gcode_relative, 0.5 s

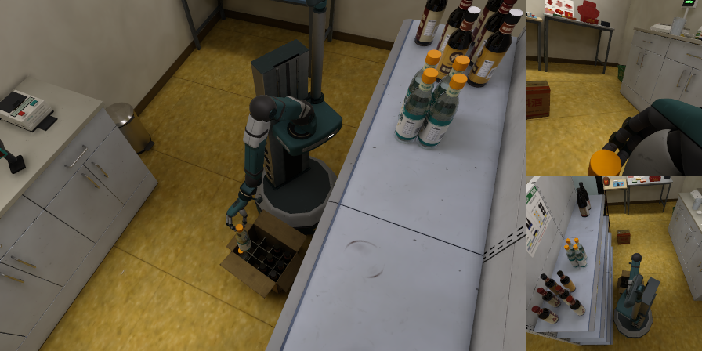R 263 -493 718, 47 -20 -86, -21 -97 11, 25, tips 15 26 124, 22 67 126, 4 65 125. Base. Camera 900 -599 2104, -49 21 -85, 53 84 -10

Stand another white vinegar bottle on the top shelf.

G91 G1 X-0.3 Y-0.2 Z49.3 A0.0 B0.0 C0.0 S9.7
M100 (thumb) 1.0 -0.1 0.1
